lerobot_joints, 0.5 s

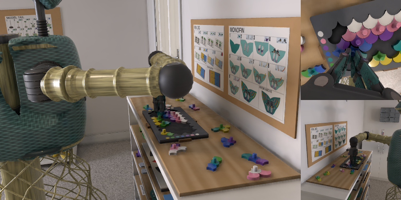R joints 93 33 91 125 -87 -91 -62, 545 6 58, 0 -1 -100, -44 -90 1, 12. Torso joints 532. Base. Camera 329 -1420 479, 12 96 -26, 99 -13 -5
{"j1.pos": 93.0, "j2.pos": 32.9, "j3.pos": 90.6, "j4.pos": 125.0, "j5.pos": -86.6, "j6.pos": -90.8, "j7.pos": -62.0, "grip.pos": 11, "t1.pos": 532.2, "forward.pos": 0.0, "left.pos": 0.0, "turn_left.pos": 0.0}

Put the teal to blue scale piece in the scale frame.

{"j1.pos": 92.0, "j2.pos": 33.0, "j3.pos": 90.8, "j4.pos": 124.3, "j5.pos": -87.4, "j6.pos": -90.7, "j7.pos": -61.8, "grip.pos": 0, "t1.pos": 532.5, "forward.pos": 0.0, "left.pos": 0.0, "turn_left.pos": 0.0}
